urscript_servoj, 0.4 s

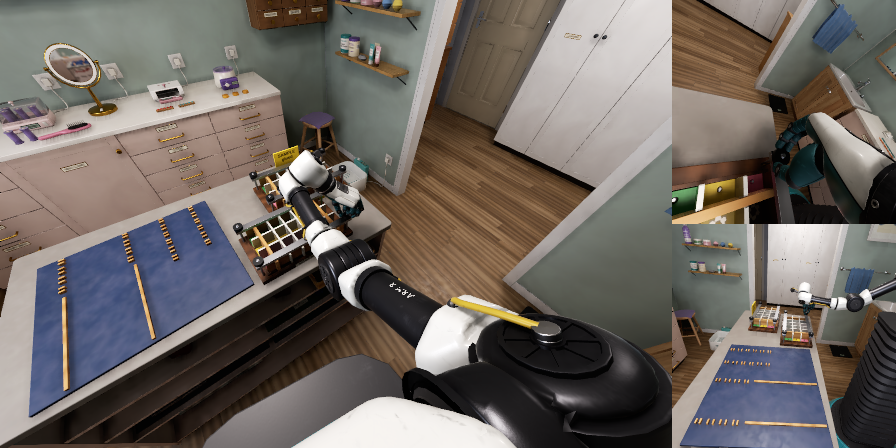R joints 48 -3 46 -39 -109 109, 554 -313 100, -1 -3 -100, -41 -91 3, 20, tips 14 30 124, 24 63 125, 7 66 125, -10 43 56, -22 41 51. Torso joints 433. Base. Head -26 48. Camera 67 -38 674, 60 -29 -75, -44 -90 0
servoj([0.8409, -0.0491, 0.8014, -0.6754, -1.8955, 1.8948])
rq_move(203)
set_thumb([0.014, 0.030, 0.124])
set_index([0.024, 0.063, 0.125])
set_middle([0.007, 0.066, 0.125])
set_ring([-0.010, 0.043, 0.056])
set_little([-0.022, 0.041, 0.051])
set_torso([0.433])
set_base([0.000, 0.000, 0.0000])
set_head([-0.4520, 0.8378])

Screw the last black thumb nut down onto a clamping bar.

servoj([0.8722, -0.0454, 0.7462, -0.6499, -1.9188, 1.9573])
rq_move(243)
set_thumb([0.022, 0.057, 0.114])
set_index([0.022, 0.054, 0.121])
set_middle([0.006, 0.051, 0.118])
set_ring([-0.011, 0.043, 0.056])
set_little([-0.021, 0.041, 0.052])
